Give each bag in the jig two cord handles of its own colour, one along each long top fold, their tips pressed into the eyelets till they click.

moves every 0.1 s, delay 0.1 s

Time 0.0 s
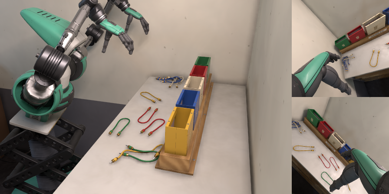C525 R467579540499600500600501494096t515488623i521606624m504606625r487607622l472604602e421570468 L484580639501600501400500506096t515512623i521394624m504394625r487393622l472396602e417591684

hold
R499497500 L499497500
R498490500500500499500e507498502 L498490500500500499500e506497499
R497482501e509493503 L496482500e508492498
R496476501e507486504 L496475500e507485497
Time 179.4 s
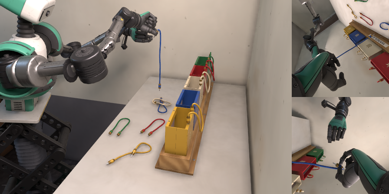C525 R513564564586549517492480598000t519536606i521556608m506545562r490543556l478542551e455567454 L507580594597510479521500598011t517471607i517435608m506457575r490460566l478461559e393609645

hold
hold
hold
R502497497499497498500t502512493
R504494494497494495500i500489494 L500500498500501500500
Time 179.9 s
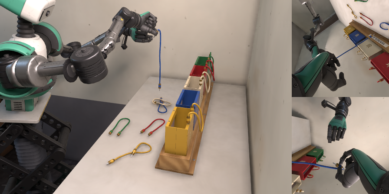C525 R513564565586548518491480598000t519536606i521556608m506545562r490543556l478542551e455567454 L507580594597510479521500598011t517471607i517435608m506457574r490460566l478461559e393609645

R507490489496491492500 L500505491501503500500e503501499
R508489487495489490500t502511494i500490495 L501511481501505500500e506505495
R509488486495487490500 L503518470500508500500e511511490
R509487486495487489500i499490494 L504522463500510500500
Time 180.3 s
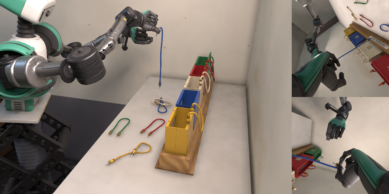C525 R516560561588539527476488596000t520535606i522556609m506545562r490543556l478542551e453565448 L507583589596510474527500596011t517471607i517435608m506457575r490460566l478461559e396611643

R510487486494487489500t501509495i498491495 L506525460500511500500
R510487487494487489500t501508495i498492495 L507524459500511500500
R510487486495487489500t501507496i500494496 L509523459500511500500
R509487487495487489500t500505497i501496498 L512521460500510500500e524509477
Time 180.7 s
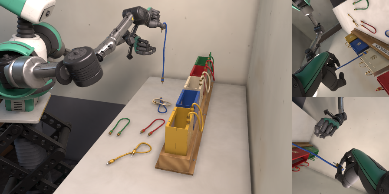C525 R520554555587527540458500591000t520535606i518556608m506545562r490543556l478542551e452567445 L510593572591510459541500591011t517471607i517435608m506457574r490460566l478461559e405618634

R508488489495489490500 L514516466500509500500
R506491492496491492500m500500501 L514510474500507500500
R504494495498494494500 L512506484500505500500
R502496496499496496500 L509503490500503500500
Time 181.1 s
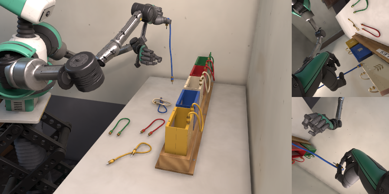C525 R523550551584519552446511583001t520535606i519556609m506545563r490543556l478542551e453571446 L515599558585510448552500585011t517471607i517435608m506457575r490460566l478461559e414620625

R501497498
L501499499
hold
hold
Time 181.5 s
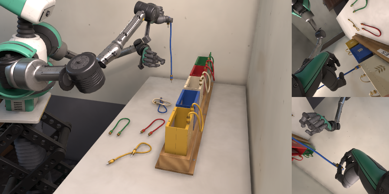C525 R524549550583517553444513582001t519535606i519556609m506545563r490543556l478542551e453571446 L517600556584510447554500584011t517471607i517435608m506457575r490460566l478461559e416619624

hold
hold
hold
hold
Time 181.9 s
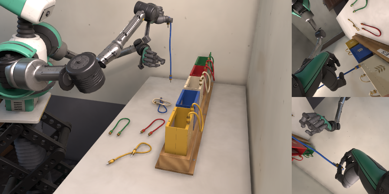C525 R524549551583517553444513582001t519535606i519556609m506545563r490543556l478542551e453571446 L517600556584510447554500584011t517471607i517435608m506457575r490460566l478461559e416619624

hold
hold
hold
hold
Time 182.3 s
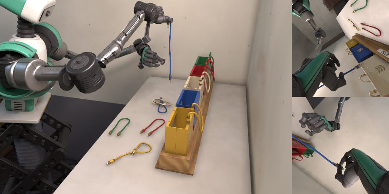C525 R524549551583517553444513582001t519535606i519556609m506545563r490543556l478542551e453571446 L517600556584510447554500584011t517471607i517435608m506457575r490460566l478461559e416619624

hold
hold
hold
hold
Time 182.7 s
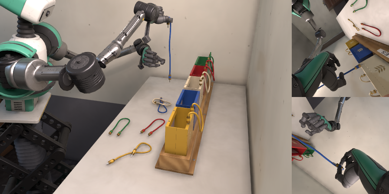C525 R524549551583517553444513582001t519535606i519556609m506545563r490543556l478542551e453571446 L517600556584510447554500584011t517471607i517435608m506457575r490460566l478461559e416619624

hold
hold
L504507497499500499500
L509514494498500498500
Rt499505497r500500501l500500501 L511518492497500497500
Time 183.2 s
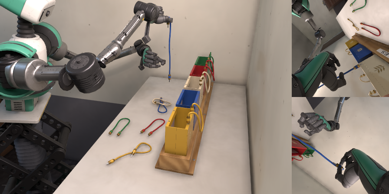C525 R524549551583517553444513582001t519535606i519556609m506545563r490543556l478542551e453571446 L519603555584509447554500584011t517471607i517435608m506457575r490460566l478461559e416621622

L512517493497500497500
L513517493498500497500
L513516492498500497500
L512513492
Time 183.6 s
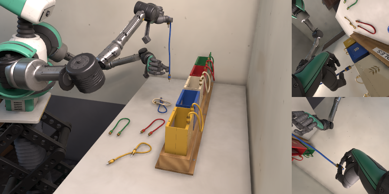C525 R524549551583517553444513582001t518535606i519556609m506545563r490543557l478542552e453571446 L525610552584503446554501584011t517471607i517435608m506457575r490460566l478461559e419624615

L510510493
L508505494
L505503496
hold
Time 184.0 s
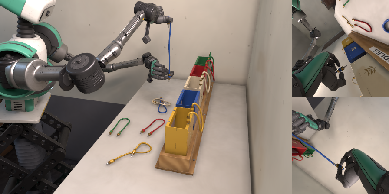C525 R524549551583517553444513582001t518535606i519556609m506545563r490543557l478542552e453571446 L528613550584502446554501584011t517471607i517435608m506457575r490460566l478461559e421624611

hold
hold
hold
L500500500
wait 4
L499499501
L498499502
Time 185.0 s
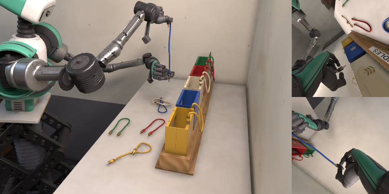C525 R524549551583517553444513582001t518535606i519556609m506545563r490543557l478542552e453571446 L528613550584502446554501584011t517471607i517435608m506457575r490460566l478461559e421624611

L497499503
hold
L498499501
hold
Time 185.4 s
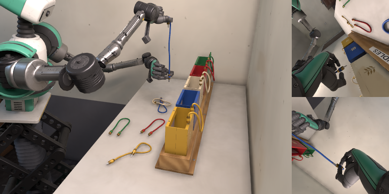C525 R524549551583517553444513582001t518535606i519556609m506545563r490543557l478542552e453571446 L527612550584502446554501584011t517471607i517435608m506457575r490460566l478461559e421624612

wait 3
Lt500495500i501505500
hold
Li500505500
Li500505500
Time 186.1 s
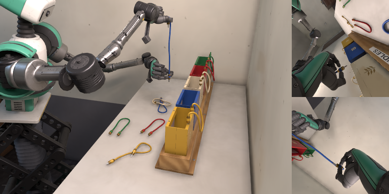C525 R524549551583517553444513582001t518535606i519556609m506545563r490543557l478542552e453571446 L527612550584502446554501584005t517467607i518439608m506457575r490460566l478461559e420624612

Lt500499500i500505500
Lt500498500i501505500
Lt500499498i500502498m500500499
Lt501493495i501506495m500500497r500500498l501500498
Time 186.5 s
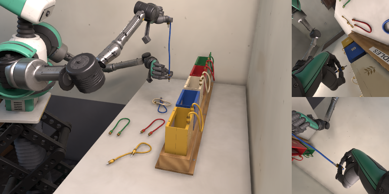C525 R524549551583517553444513582001t518535606i519556609m506545563r490543557l478542552e453571446 L527612550584502446554501584002t517466607i518443609m507457574r490460566l478461559e420624612

Lt502488493i502511493r500500497
Lt502488494i502511494m500500497l501500497
Lt501488494i502512494m500500497r500500497
Lt501487494m500500497r500500497l501500498
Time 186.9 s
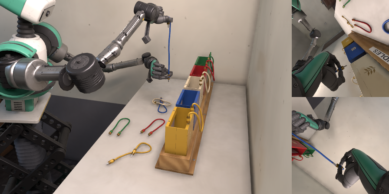C525 R524549551583517553444513582001t518535606i519556609m506545563r490543557l478542552e453571446 L527612550584502446554501584000t518465605i519444607m507456571r490460563l479461557e420624612

Lm500500497r500500497l500500498
Lt503488494i499512493m500500497r500500497l500500498
hold
Lm500500497r500499497l500499498
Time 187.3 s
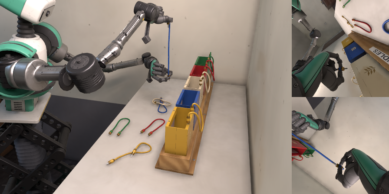C525 R524549551583517553444513582001t518535606i519556609m506545563r490543557l478542552e453571446 L527612550584502446554501584000t516464605i519444608m507456567r490460559l479461554e420624612

hold
hold
Lm500499498r499499499l500499499
hold
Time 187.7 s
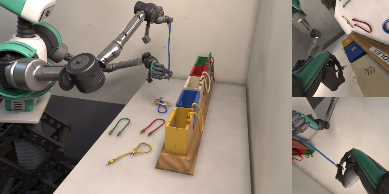C525 R524549551583517553444513582001t518535606i519556609m506545563r490543557l478542552e453571446 L527612550584502446554501584000t517464605i519444608m507456565r491459557l479460552e420624612

hold
Lr500499499l500499499
hold
hold
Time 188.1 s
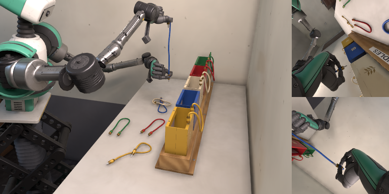C525 R524549551583517553444513582001t518535606i519556609m506545563r490543557l478542552e453571446 L527612550584502446554501584000t517464605i519444608m507455563r490458556l478458551e420624612

hold
hold
hold
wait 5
R503499491500503500500 L502495496500498500500e501497502
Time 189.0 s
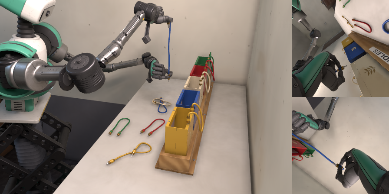C525 R524549551583517553444513582001t518535606i519556609m506545563r490543557l478542552e453571446 L527612550584502446554501584000t517464605i519444608m507455563r490458556l478458551e420624612

R507499480501506500500 L505489491500496500500
R512500467502510500500 L509485484500493500500
R516503460503512500500e487500474 L512485478500492500500
R518506456503513500500 L514486475499491500500
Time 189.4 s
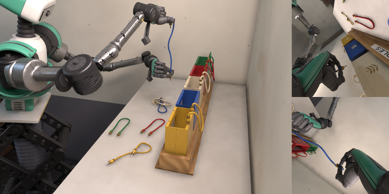C525 R528549541588516545453512588001t518535606i519556609m506545563r490543557l478542552e450571439 L530608546588502452548501588000t517464605i519444608m507455563r490458556l478458551e423622611

R519508457503514499500 L515489474499491500500
R519511458503514499500 L515491474500490500500
R519514459504514500500 L516493474500490500500t503488495i503513492r500499500
R520516460504514500500t501505498i501495497 L516494472500490500500e512491485
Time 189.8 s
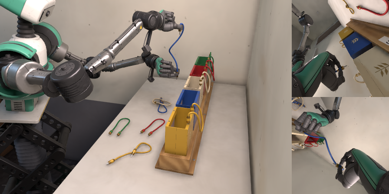C525 R536553522595514527471508596001t518535606i519556609m506545563r490543557l478542552e445573429 L537604536593502464536502593000t517465605i519444608m507455563r490458556l478458551e427620605

R521517460503515499500 L517496471500490500500e513489484
R521518461503515499500 L518497470500490500500e514488481
R520520462504515500500 L518499469499490500500e514487478
R521522464504516500500 L519501469499489500500e514485475
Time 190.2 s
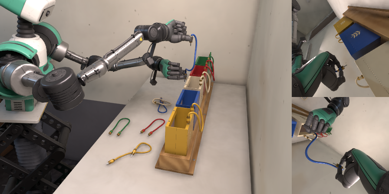C525 R545560505599513508492503600001t519535606i519556609m506545563r490543557l478542552e440576424 L545602524597502478522502597000t519465606i519444608m507455563r490457556l478458551e433616597

R521523466504516499500 L519502469500489500500e513485471
R517522473503514499500t501506498i501494497r500500499 L516503473500491500500
R513518480502511499500t500505498i500495497l501500499 L512504480500493500500
R508512488501507500500t501506497 L508504487500495501500
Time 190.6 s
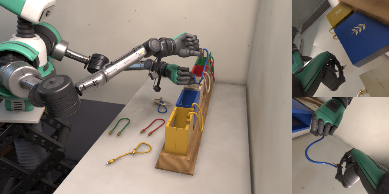C525 R553570491598513488513498599001t519535606i519556609m506545563r490543557l478542552e439581423 L553603513600502492508503600000t519465606i519444608m507455563r490457556l478458551e437611585

R505508493501505500500t500505498 L505503492
R502503497 L502502497500499500500e502497496
R500501499 Le501498501
Rl500500501
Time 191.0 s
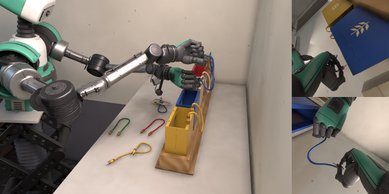C525 R555573488598513482519496598001t519535606i518556609m506545563r490543556l478542551e440583423 L554604510600502495505503600000t519465606i519444608m507455563r490457556l478458551e438610582

hold
hold
hold
hold
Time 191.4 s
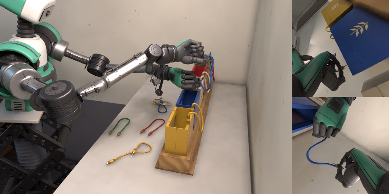C525 R555573488598513482519496598001t518535606i518556609m506545563r490543556l478542552e439583423 L554604510600502495505503600000t519465606i519444608m507455563r490457556l478458551e438610582

hold
hold
hold
hold
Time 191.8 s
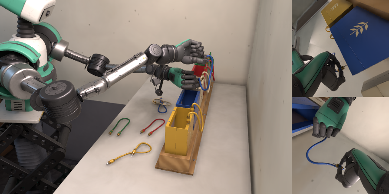C525 R555573488598513482519496598001t518535606i518556609m506545563r490543556l478542552e439583423 L554604510600502495505503600000t519465606i519444608m507455563r490457556l478458551e438610582

hold
hold
hold
hold
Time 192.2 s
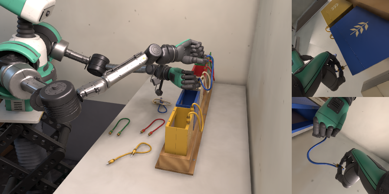C525 R555573488598513482519496598001t518535606i518556609m506545563r490543556l478542552e439583423 L554604510600502495505503600000t519465606i519444608m507455563r490457556l478458551e438610582

hold
hold
hold
hold
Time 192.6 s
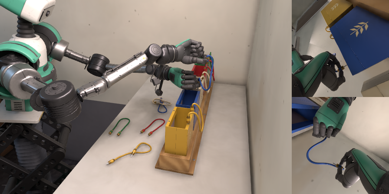C525 R555573488598513482519496598001t518535606i518556609m506545563r490543556l478542552e439583423 L554604510600502495505503600000t519465606i519444608m507455563r490457556l478458551e438610582

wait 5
Rt500505497i501496498
L500502500
L500504500
L500505500
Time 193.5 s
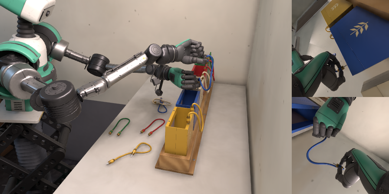C525 R555573488598513482519496598001t518535606i519556609m506545563r490543556l478542552e439583423 L554605510600502495505503600000t519465606i519444608m507455563r490457556l478458551e438610582

L500505500t501488494i503513491
L501506500
L501506500
L500505500
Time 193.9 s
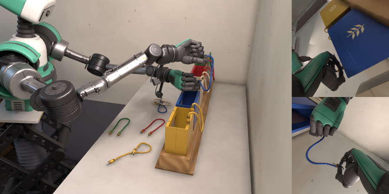C525 R555573488598513482519496598001t518535606i519556609m506545563r490543556l478542552e439583423 L555607510600502495505503600000t518465606i519444607m507455563r490457556l478458551e438609583

L500504500
L500503501
L500503501
L500503501
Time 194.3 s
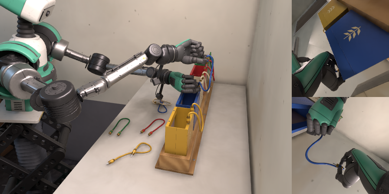C525 R555573488598513482519496598001t518535606i519556609m506545563r490543556l478542552e439583423 L555609510600502495505503600000t518465606i519444607m507455563r490457556l478458551e438609583

L500503501
L500504500
L500505500e501498501
L500505500
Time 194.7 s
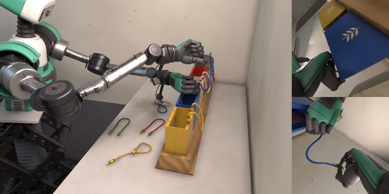C525 R555573488598513482519496598001t518535606i519556609m506545563r490543556l478542552e439583423 L555610510600502495505503600000t518465606i519444607m507455563r490457556l478458551e438608583

L500505501
L500507500
L500507501
L500505501
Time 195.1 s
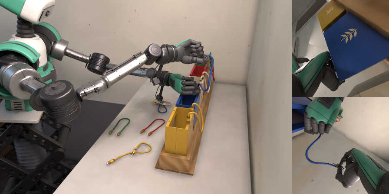C525 R555573488598513482519496598001t518535606i519556609m506545563r490543556l478542552e439583423 L555611510600502495505503600000t517465606i519444607m507455563r490457556l478458551e438609583

hold
hold
L500500500
hold
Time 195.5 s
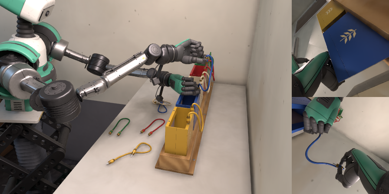C525 R555573488598513482519496598001t518535606i519556609m506545563r490543556l478542552e439583423 L555611510600502495505503600000t517465606i519444607m507455563r490457556l478458551e438609583

hold
L500501501
hold
hold
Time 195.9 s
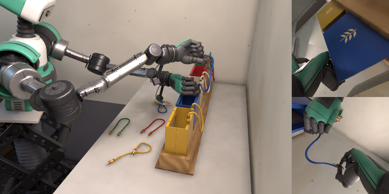C525 R555573488598513482519496598001t518535606i519556609m506545563r490543556l478542552e439583423 L555611510600502495505503600000t518465606i519444607m507455563r490457556l478458551e438609583

Lt501493497i502508495
L500500501t500499500i500501500
Lt500501500i500499500
Lt500502500i499499500
Lt500502500i500499499
